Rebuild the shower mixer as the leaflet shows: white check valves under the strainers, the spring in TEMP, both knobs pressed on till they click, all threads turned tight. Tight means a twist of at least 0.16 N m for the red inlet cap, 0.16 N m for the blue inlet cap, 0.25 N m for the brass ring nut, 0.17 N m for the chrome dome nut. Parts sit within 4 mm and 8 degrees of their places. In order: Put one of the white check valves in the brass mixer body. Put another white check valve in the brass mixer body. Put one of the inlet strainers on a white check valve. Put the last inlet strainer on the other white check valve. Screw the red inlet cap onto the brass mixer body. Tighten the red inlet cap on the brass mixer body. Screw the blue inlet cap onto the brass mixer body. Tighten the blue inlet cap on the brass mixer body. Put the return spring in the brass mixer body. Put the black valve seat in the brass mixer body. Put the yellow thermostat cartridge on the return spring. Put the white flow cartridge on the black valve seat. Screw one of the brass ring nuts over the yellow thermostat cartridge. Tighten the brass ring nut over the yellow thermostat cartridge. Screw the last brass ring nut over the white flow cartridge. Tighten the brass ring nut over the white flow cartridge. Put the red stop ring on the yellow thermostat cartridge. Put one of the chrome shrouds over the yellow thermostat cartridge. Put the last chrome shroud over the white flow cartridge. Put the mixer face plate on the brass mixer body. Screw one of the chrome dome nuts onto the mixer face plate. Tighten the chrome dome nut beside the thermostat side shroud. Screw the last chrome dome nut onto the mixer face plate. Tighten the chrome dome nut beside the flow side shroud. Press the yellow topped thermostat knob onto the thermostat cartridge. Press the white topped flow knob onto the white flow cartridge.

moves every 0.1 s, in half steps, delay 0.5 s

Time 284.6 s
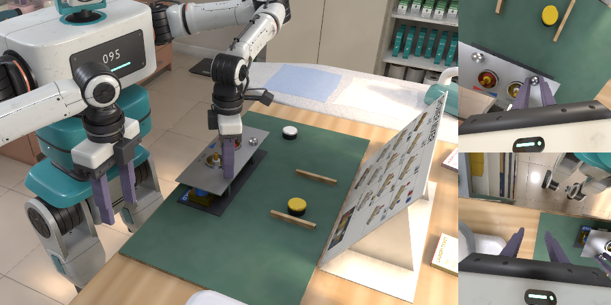C535 R450651414500600500544500590056e385597379 L501670469500600500500500400024e528592539

L500502500500616500500
L500502500500606500500
L500502500500566500500
L500502500500524500500
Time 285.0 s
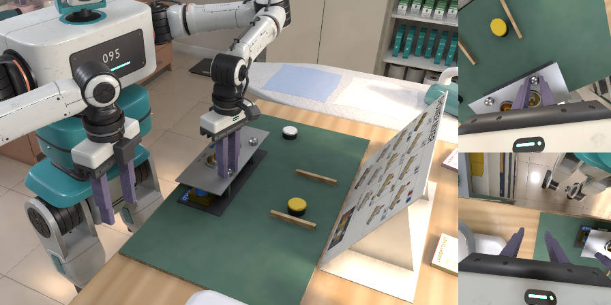C535 R450651414500600500544500590056e385597379 L501670469500600500417500445024e529595539

hold
hold
L500502500500498500510
L500502500500498500507
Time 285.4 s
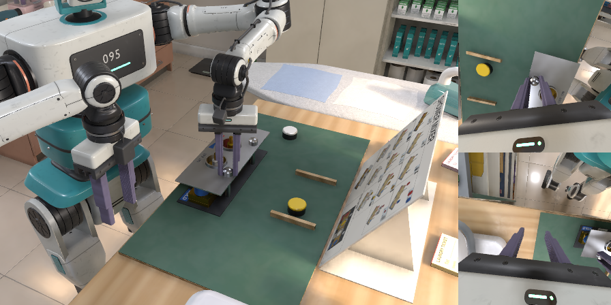C535 R450651414500600500544500590056e385597379 L501670469500600500401500513024e529597539

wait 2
L501500499500492500500e499492499
L500500500500452500500e497486497
L499500499500408500500
L499498499499388499500
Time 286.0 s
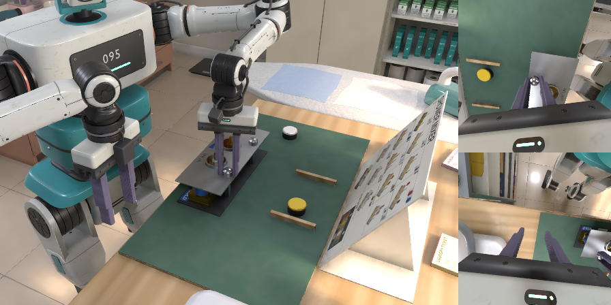C535 R450651414500600500544500590056e385597379 L501670469500600500401500515034e529597539

L500500500500386500500
L500500500500386500500e499488501
L500500500500386500500
L500498500500386500500
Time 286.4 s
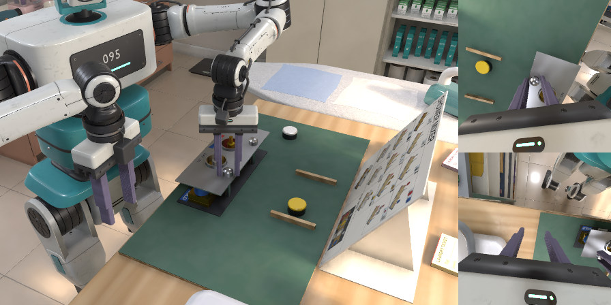C535 R450651414500600500544500590056e385597379 L501670469500600500402500479031e529595538

L500500500500384500500e499490501
L500500500500384500500
L500500500500386500500e496484496
L500500500500386500500
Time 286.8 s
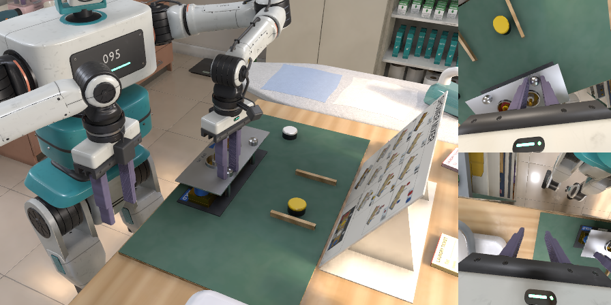C535 R450651414500600500544500590056e385597379 L501670469500600500453500412031e529594539

L500500500500386500500
L500500500501386501500e497490497
L500500500501386501500
L500500500500386500500e494482498
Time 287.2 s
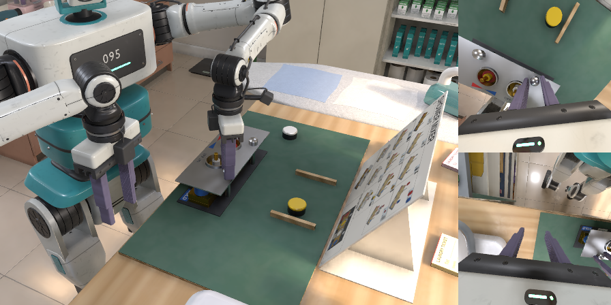C535 R450651414500600500544500590056e385597379 L501670469500600500537500407031e528591539

L500500500500384500500
L500500500500384500500
L500500500500386500500e496484499
L500500500500386500500
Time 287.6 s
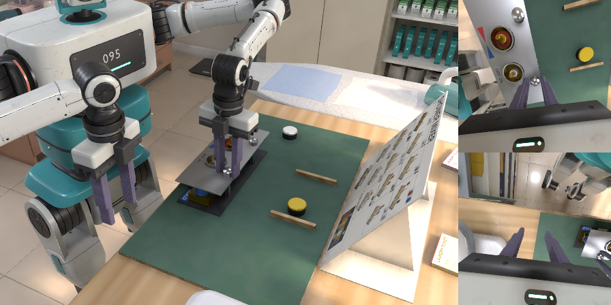C535 R450651414500600500544500590056e385597379 L501670469499600500595501469031e528589538

L500500500500386500500
L500500500500386500500e493482496
L500500500500386500500
L499500499499386501500e491480498
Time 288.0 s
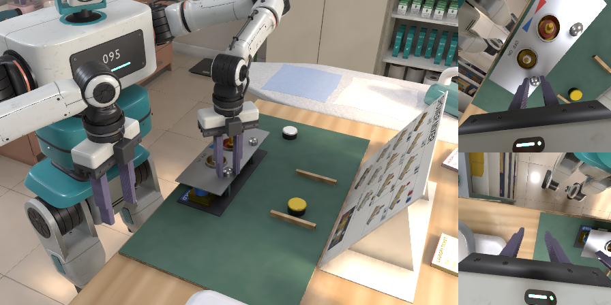C535 R450651414500600500544500590056e385597379 L501670469500600500585500553031e527585538

L500500500500392500500
L500498500500432500500
hold
hold
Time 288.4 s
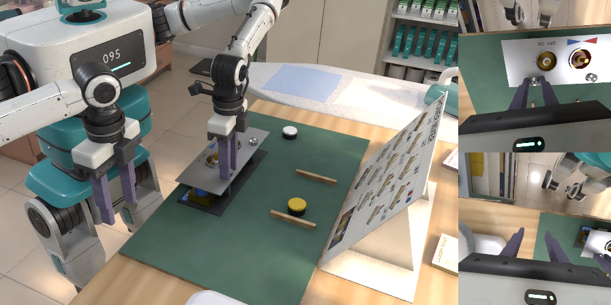C535 R450651414500600500544500590056e385597379 L501670469500600500514500599031e525582537

hold
L500502500500500500469
hold
hold
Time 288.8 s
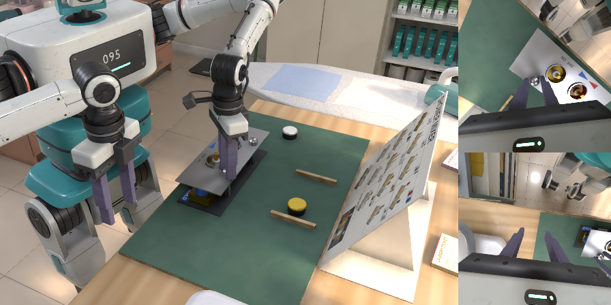C535 R450651414500600500544500590056e385597379 L501670469500600500463500593031e524579537

hold
hold
hold
L500500500500526500500
L500500500500572500500
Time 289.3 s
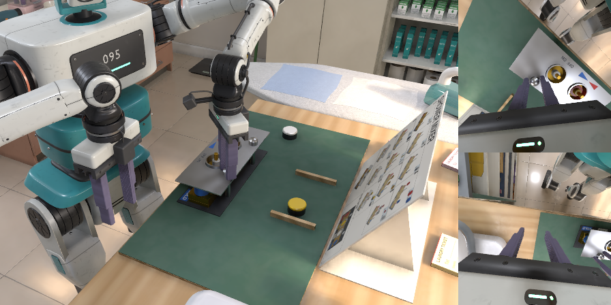C535 R450651414500600500544500590056e385597379 L501670469500600500463500593029e524579537

L500500500500604500500e507514504
L500500500500614500500
L500500500500616500500
L500500500500614500500e504514501
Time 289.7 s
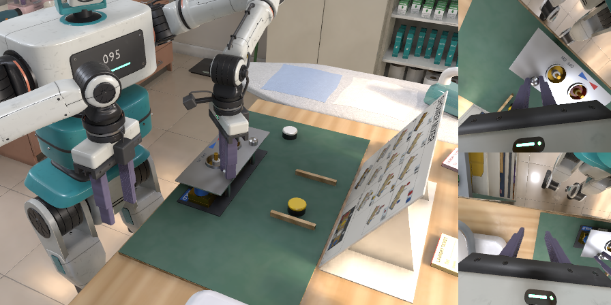C535 R450651414500600500544500590056e385597379 L501670469500600500471500596024e525580537

L500500500500614500500
L500500500500616500500
L500500500500616500500e504512504
L500500500500614500500
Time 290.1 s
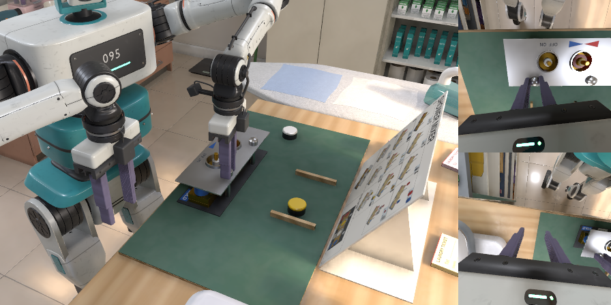C535 R450651414500600500544500590056e385597379 L501670469500600500551500586024e526584538

L500500500500614500500
L500500500500614500500e503510500
L500500500500614500500
L500500500500616500500
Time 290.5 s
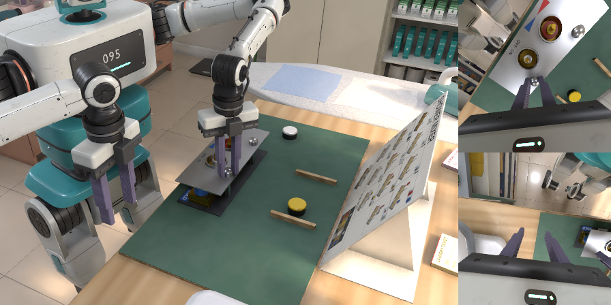C535 R450651414500600500544500590056e385597379 L501670469500600500599500516024e527587538

L500500500500616500500e503510503
L500500500500614500500
L500500500500614500500
L500500500500616500500e503510503
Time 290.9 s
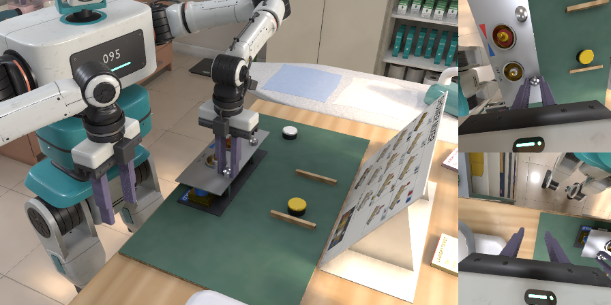C535 R450651414500600500544500590056e385597379 L501670469500600500576500435024e528590538

L500500500500616500500
L500500500500614500500e501506501
L500500500500614500500
L500500500500616500500e501506501
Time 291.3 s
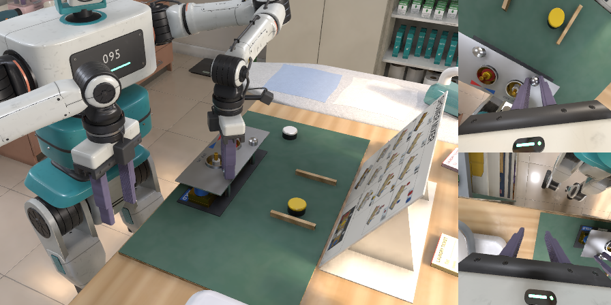C535 R450651414500600500544500590056e385597379 L501670469500600500499500400024e529593538

L500500500500616500500
L500500500500614500500
L500500500500588500500e502502504
L500500500500542500500
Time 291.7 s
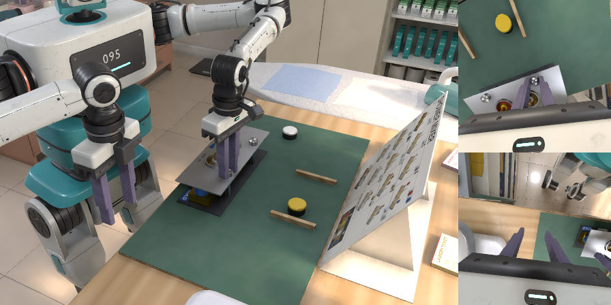C535 R450651414500600500544500590056e385597379 L501670469500600500423500436024e529595538

hold
hold
L500500500500500500510
L500500500500500500507
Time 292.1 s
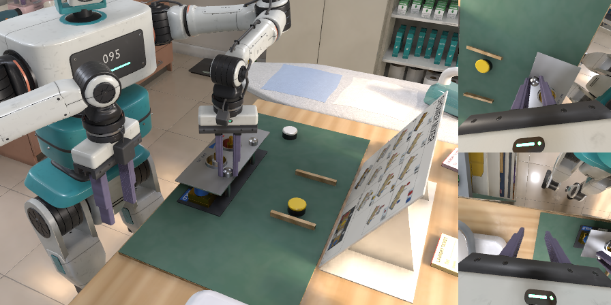C535 R450651414500600500544500590056e385597379 L501670469500600500401500511024e529596539

hold
hold
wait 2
L500500500500492500500
L500500500500452500500
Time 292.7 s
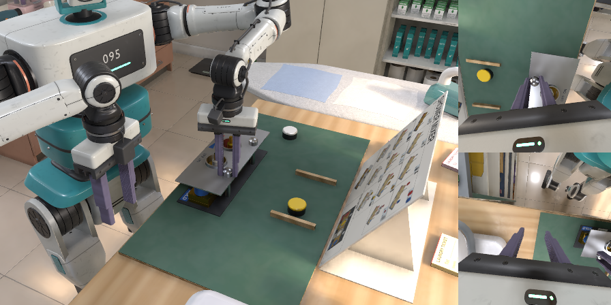C535 R450651414500600500544500590056e385597379 L501670469500600500401500515024e529596538

L500500500500410500500
L500500500500390500500e500494503
L500500500500386500500
L500500500500384500500e499488501
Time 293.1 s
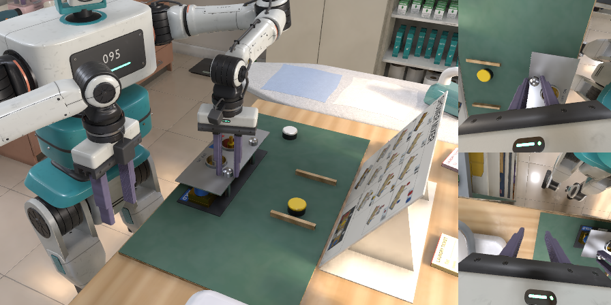C535 R450651414500600500544500590056e385597379 L501670469500600500401500513031e529596538

L499500501500384500500
L499500501500386500500e497486500
L500500500500386500500
L500500500500386500500
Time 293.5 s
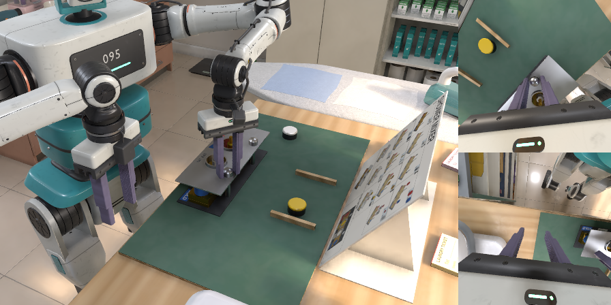C535 R450651414500600500544500590056e385597379 L501670469500600500419500441031e529595538

L500500500500386500500e497488497
L500500500500386500500
L500500500500384500500
L500500500500384500500e496486496
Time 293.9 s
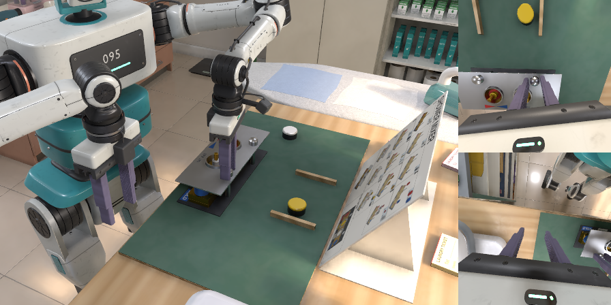C535 R450651414500600500544500590056e385597379 L501670469500600500494500400031e529592539

L500500500500386500500
L500500500500386500500
L500500500501386501500e496484499
L500500500501386501500
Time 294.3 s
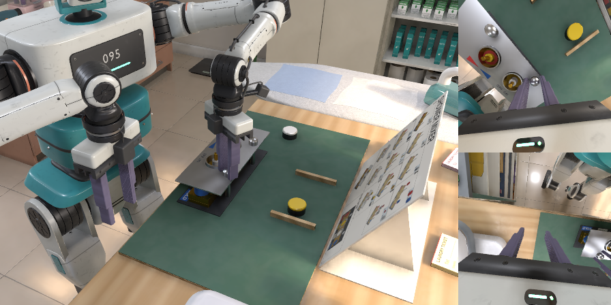C535 R450651414500600500544500590056e385597379 L501670469500600500573500431031e528591539

L500500500500386500500
L500500500500384500500e496484502
L500500500500384500500
L500500500500386500500
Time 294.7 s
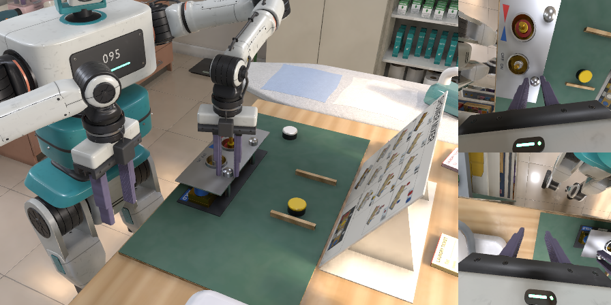C535 R450651414500600500544500590056e385597379 L501670469500600500599500511031e527587538

L500500500500386500500e493480499
L500498500500386500500
L500498500500394500500
L500500500500434500500
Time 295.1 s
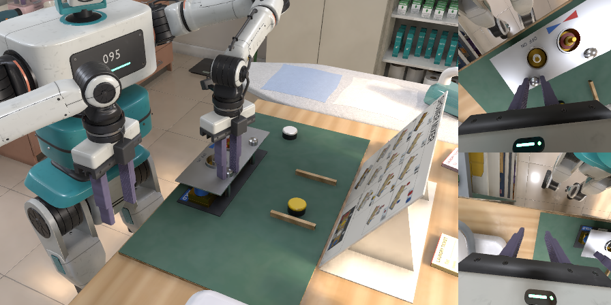C535 R450651414500600500544500590056e385597379 L501670469500600500555500584031e526584537

L500502500500476500500
hold
L500500500
L500500500499502499469
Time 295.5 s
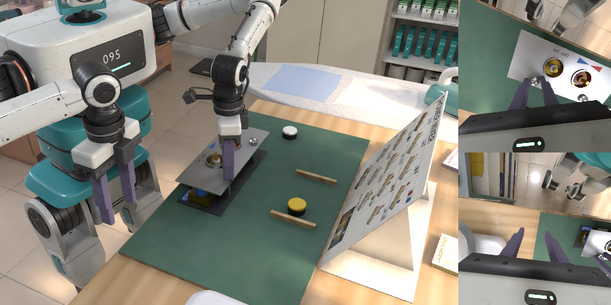C535 R450651414500600500544500590056e385597379 L501670469500600500474500597031e525581537

hold
hold
hold
L500498500501508501500
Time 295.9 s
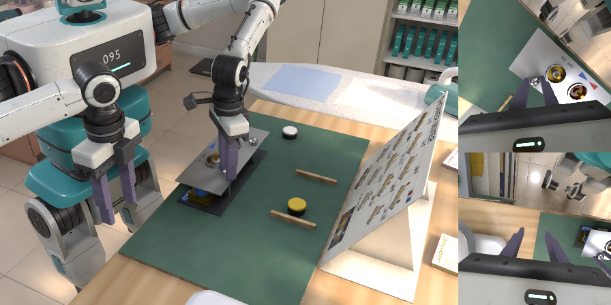C535 R450651414500600500544500590056e385597379 L501670469500600500464500593031e525580537

L500498500501548501500e503504500
L500498500500592500500
L500498500500610500500e506514502
L500498500500614500500
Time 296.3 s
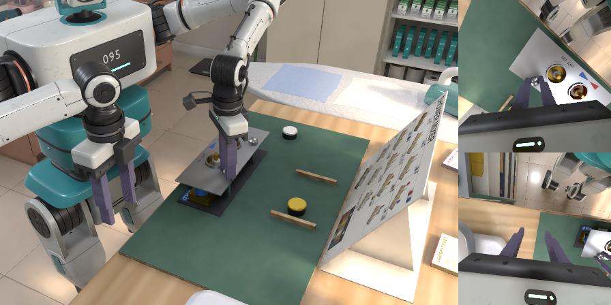C535 R450651414500600500544500590056e385597379 L501670469501600500464501593024e525580537

L500498500500616500500
L500498500500614500500e504514501
L500498500500614500500
L500498500500616500500e504512504
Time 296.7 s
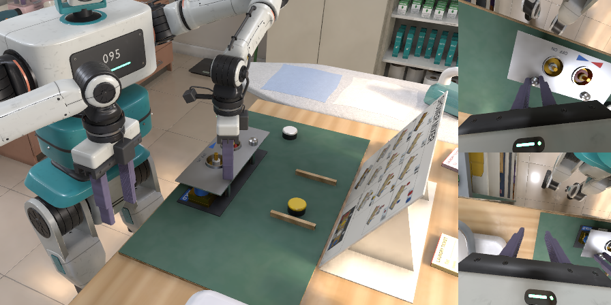C535 R450651414500600500544500590056e385597379 L501671469500600500521500598024e526582537

L500498500500616500500
L500498500500614500500
L500498500500614500500e503510500
L500498500500614500500
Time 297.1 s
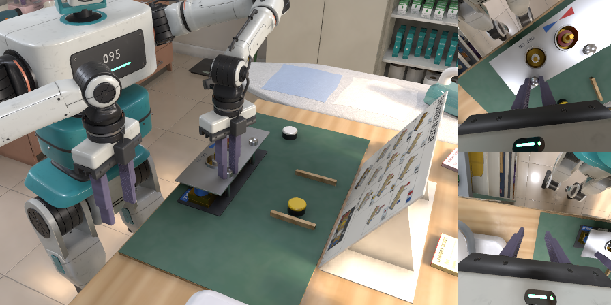C535 R450651414500600500544500590056e385597379 L501671469500600500588500547024e527586538

L500498500500616500500
L500498500500616500500e501506501
L500498500500614500500
L500498500500614500500
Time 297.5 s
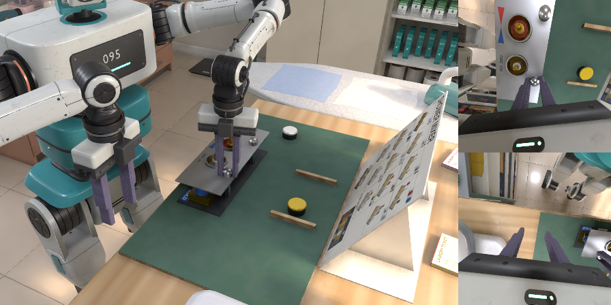C535 R450651414500600500544500590056e385597379 L501671469500600500593500463024e528589538

L500498500500614500500e501510499
L500498500500616500500
L500498500500616500500e501506501
L500498500500614500500
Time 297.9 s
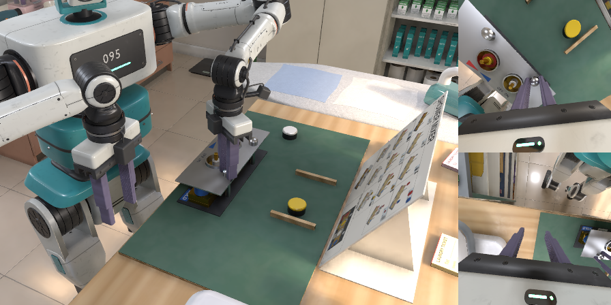C535 R450651414500600500544500590056e385597379 L501671469500600500531500405024e528592538

L500498500500614500500
L500498500500616500500e501506501
L500498500500616500500
L500498500500606500500
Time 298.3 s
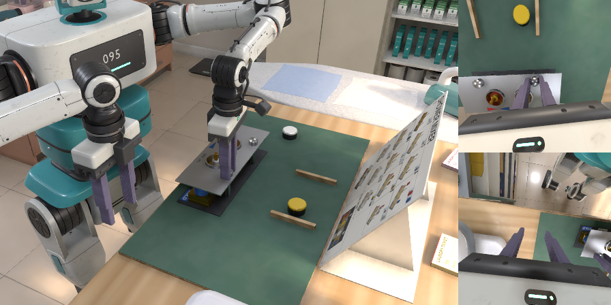C535 R450651414500600500544500590056e385597379 L501671469500600500447500415024e529594538

L500498500500566500500
hold
L500498500500504500500
hold
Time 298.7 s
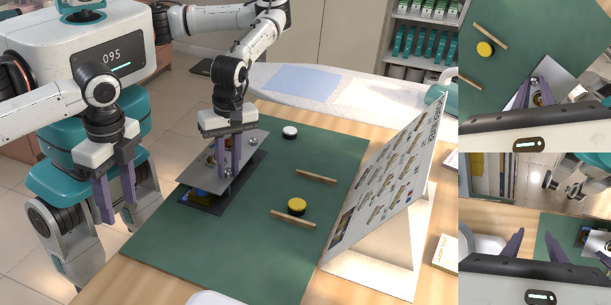C535 R450651414500600500544500590056e385597379 L501671469500600500403500476024e529596538

hold
hold
hold
L500496500
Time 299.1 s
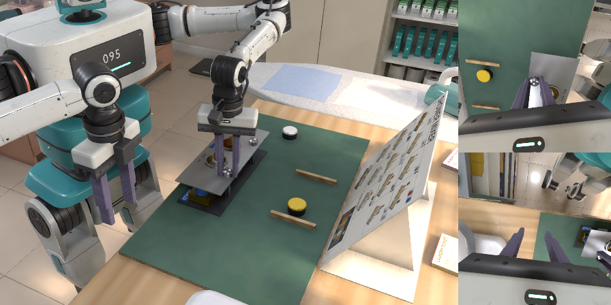C535 R450651414500600500544500590056e385597379 L501671469500600500401500516024e529597539

L501496501
hold
hold
L501496501500500500510
L501496501500500500507
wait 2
L499500501500474500500e497488497
L497500500500428500500
L499500499500396500500
L500500500500386500500e499492499
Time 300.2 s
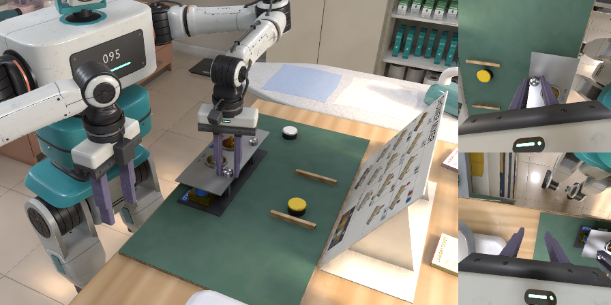C535 R450651414500600500544500590056e385597379 L502670469500600500401500516031e529597539

L500502500500384500500
L499500501500386500500
L500500500500386500500e499488501
L500500500500386500500
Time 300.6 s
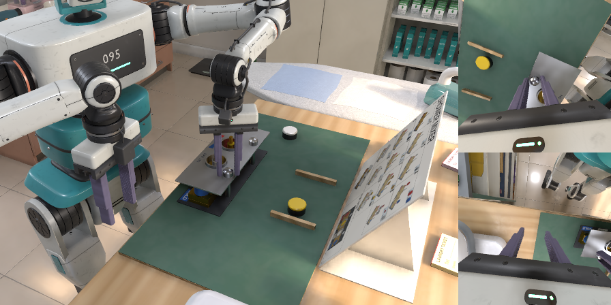C535 R450651414500600500544500590056e385597379 L501670469501600500405500470031e529596539

L500500500500386500500
L500500500500384500500e497486500
L500500500500384500500
L499500499500386500500
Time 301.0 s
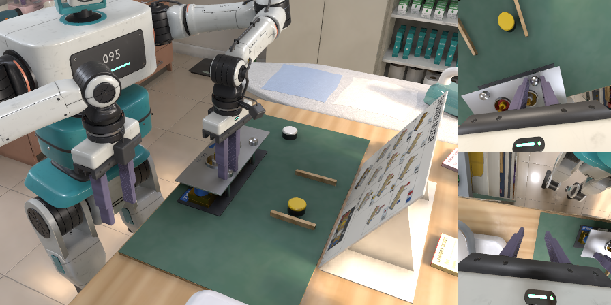C535 R450651414500600500544500590056e385597379 L501670469500600500462500408031e529594539

L500500500500386500500e497488500
L500500500500386500500
L500500500500386500500e497486500
L500500500500386500500
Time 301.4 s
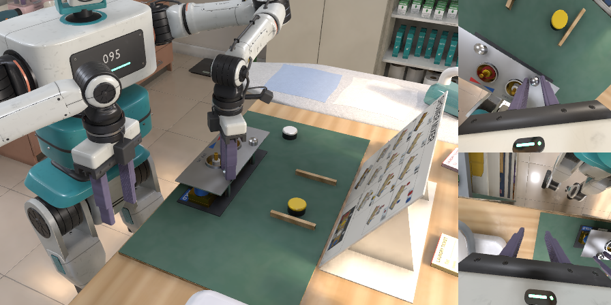C535 R450651414500600500544500590056e385597379 L501670469500600500547500412031e528591538

L500500500500386500500e496484499
L500500500499384501500
L500498500499384501500
L500500500501386501500e494482498
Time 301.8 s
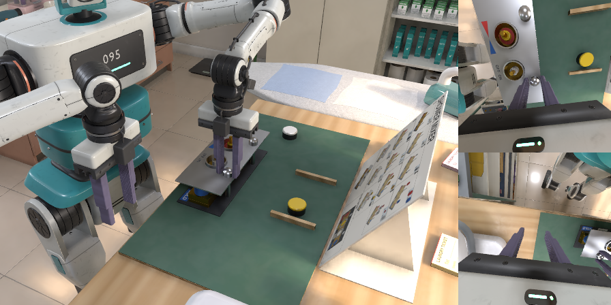C535 R450651414500600500544500590056e385597379 L501670469500600500598500478031e528589538

L500500500501386501500
L500500500500386500500
L500500500500386500500e493480499
L500500500500386500500
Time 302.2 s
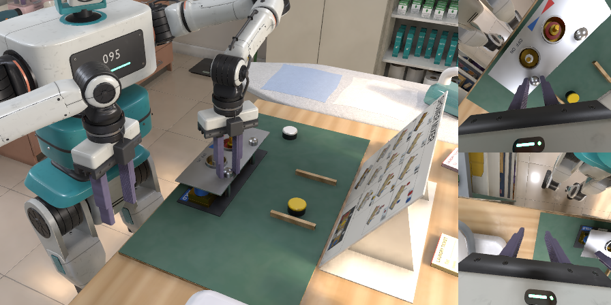C535 R450651414500600500544500590056e385597379 L501670469500600499585500552031e527586538

L500498500500412500500
L499500501500458500500
L500500500
hold
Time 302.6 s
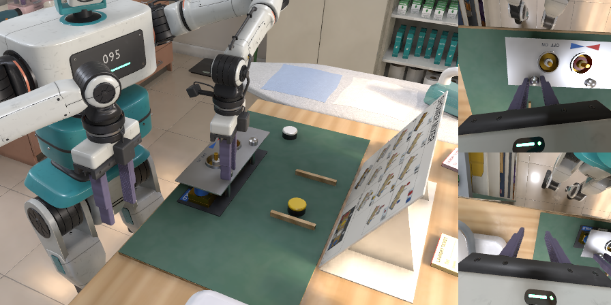C535 R450651414500600500544500590056e385597379 L501670469500600500504500600031e525582537

L500500500500500500500
L500500500
hold
hold
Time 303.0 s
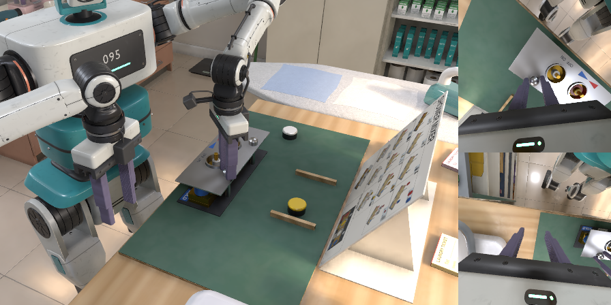C535 R450651414500600500544500590056e385597379 L501670469500600500465500594031e525580537

hold
L500502500
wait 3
L500500500500500500469
hold
hold
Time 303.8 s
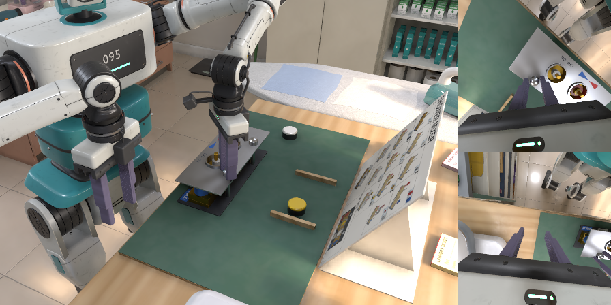C535 R450651414500600500544500590056e385597379 L501670469500600500464500593031e525580537

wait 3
L500500500500524500500
L500500500500568500500e504506504
L500500500500598500500
L500500500500606500500
L500500500500606500500e506516502
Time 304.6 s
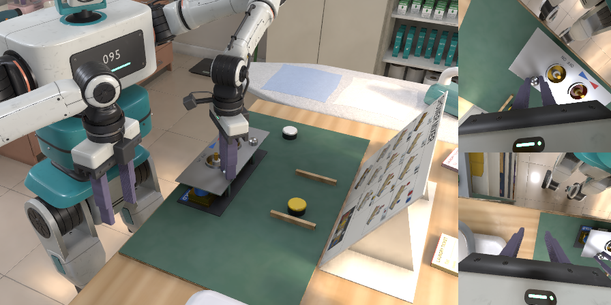C535 R450651414500600500544500590056e385597379 L501670469500600500464500593023e525580537

L500500500500608500500
L500500500500608500500
L500500500500608500500e504514501
L499498501500608500500
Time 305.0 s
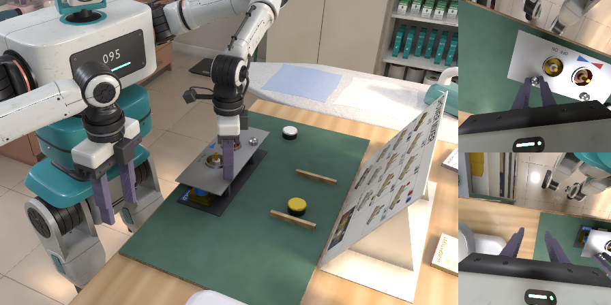C535 R450651414500600500544500590056e385597379 L501670469500600500518500598023e526583538

L499498501500606500500e501506501
L499498501500606500500
L500498500500608500500
L501498501500608500500e503512500
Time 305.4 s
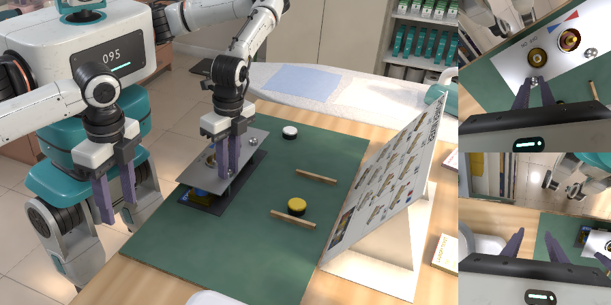C535 R450651414500600500544500590056e385597379 L501671469500600500584500554023e527587538

L501498501500608500500
L501498501500608500500
L501498501500606500500e501506501
L501498501500606500500
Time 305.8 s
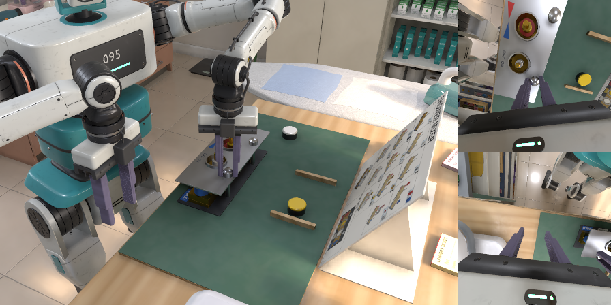C535 R450651414500600500544500590056e385597379 L501671469500600500597500476023e528589538

L501498501500608500500
L501498501500608500500e501506501
L501498501500608500500
L501498501500592500500
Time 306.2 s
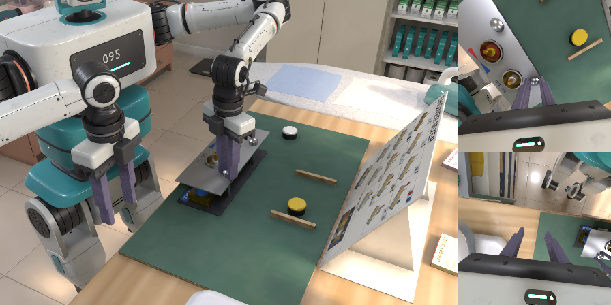C535 R450651414500600500544500590056e385597379 L501671469500600500549500413023e528592538

L501498501500566500500
L500498500500548500500
L500498500500544500500e500498500
L500498500500544500500
